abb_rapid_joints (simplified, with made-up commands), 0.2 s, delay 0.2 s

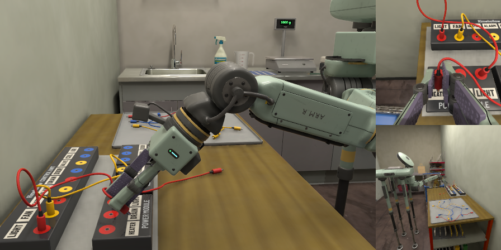R joints -81 86 71 79 94 64 6, 829 404 104, 70 -2 -72, -3 -100 0, 12. Torso joints 611. Base. Camera 768 894 357, -9 -96 -27, -100 9 0
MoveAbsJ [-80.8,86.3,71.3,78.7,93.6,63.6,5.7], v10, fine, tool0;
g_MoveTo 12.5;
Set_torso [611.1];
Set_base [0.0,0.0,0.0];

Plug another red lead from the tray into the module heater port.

MoveAbsJ [-73.7,86.2,72.8,70.5,95.6,60.4,5.6], v200, fine, tool0;
g_MoveTo 11.0;
Set_base [-0.1,-0.2,0.0];
